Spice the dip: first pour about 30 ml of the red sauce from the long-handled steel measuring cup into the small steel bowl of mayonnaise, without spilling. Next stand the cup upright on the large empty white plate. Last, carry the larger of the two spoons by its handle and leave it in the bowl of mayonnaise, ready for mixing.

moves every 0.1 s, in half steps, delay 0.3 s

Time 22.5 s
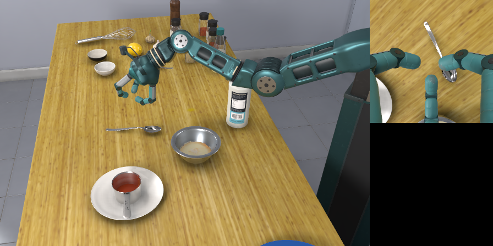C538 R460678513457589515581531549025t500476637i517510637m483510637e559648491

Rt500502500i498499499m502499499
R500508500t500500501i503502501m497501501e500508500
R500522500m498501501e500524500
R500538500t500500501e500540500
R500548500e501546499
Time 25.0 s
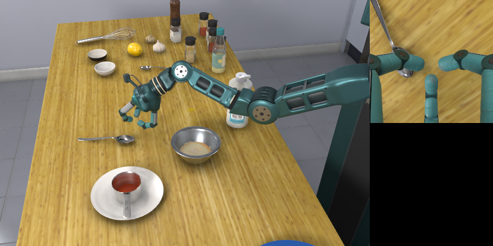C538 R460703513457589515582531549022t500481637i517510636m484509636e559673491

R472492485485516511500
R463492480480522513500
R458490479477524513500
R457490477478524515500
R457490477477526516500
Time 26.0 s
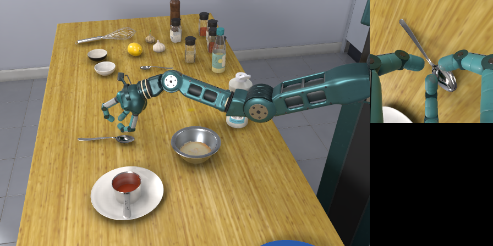C538 R444699504444583505583555509022t500481637i517510636m484509636e553666486

hold
R501502499500500500500
hold
R501500501
hold
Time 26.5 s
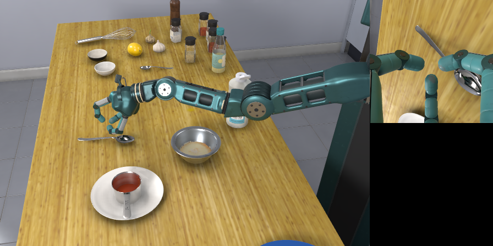C538 R439698502440580504580560497022t500481637i517510636m484509636e552664484

R500510500e500510500
R500526500e500524500
R500536500e500536500
R500536500e500538500
R500528500e500530500
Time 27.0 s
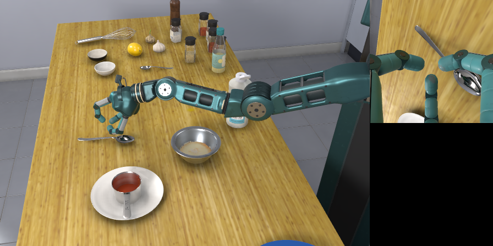C538 R439700502440580503580560497022t500481637i517510636m484509636e552666484

hold
hold
hold
hold
hold
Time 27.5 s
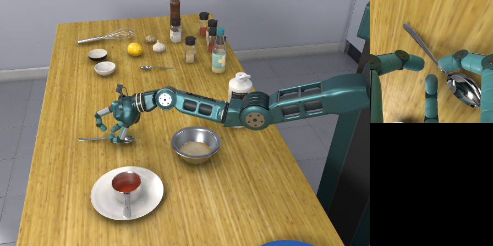C538 R439707502440580503580560497022t500481637i517510636m484509636e552672484

R501514499
R503526497499502501500
R501528499
R500520500
R500510500
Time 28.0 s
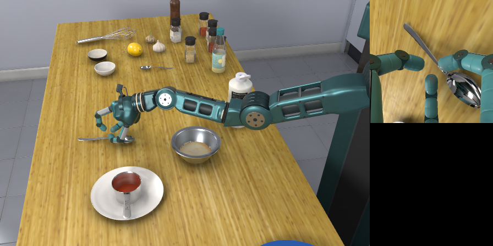C538 R439709502440580503580560496022t500481637i517510636m484509636e552673484

hold
hold
hold
Rt500506500i496498500m504498500
hold
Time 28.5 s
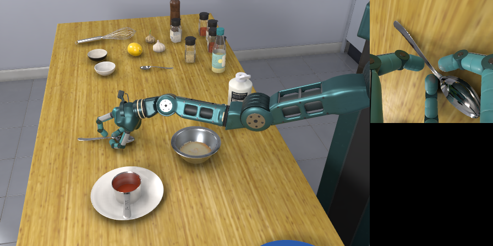C538 R439712501440580503580560496022t500481637i517510636m484509636e552673484

Rt500505500i496498500m504498500
Rt500504500i496498500m504498500
Rt500504500i496498500m504498500
Rt500504500i496498500m504498500
Rt500505500i496498500m504497500
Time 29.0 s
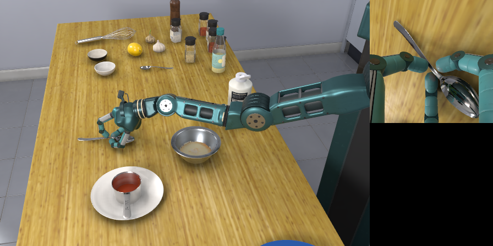C538 R439712501440580503580560496012t500487637i513508636m488507636e552673484

Rt500500499i499499499m501499499
Rt500502498i497498497m504498497
Rt500503496i494497494m506497494
Rt500504497i493496495m507496495
hold
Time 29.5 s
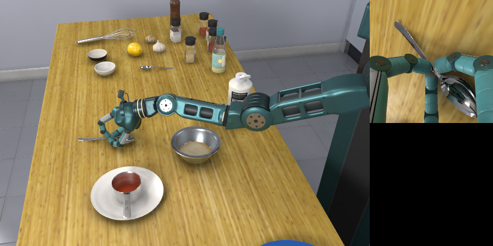C538 R439712501440580503580560496005t500491636i510506637m491505637e552673484

Rt500502499i494497496m506497496
hold
hold
R514500498500498497500
R531500496
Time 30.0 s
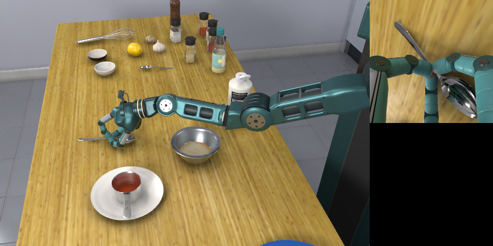C538 R439712501440580503579561496002t500493634i509505635m491505636e552673484

R544500495499498496500
R548500493499498496500t500502499
R550500495500496494500
R550500495500496494500
R547500495499498496500
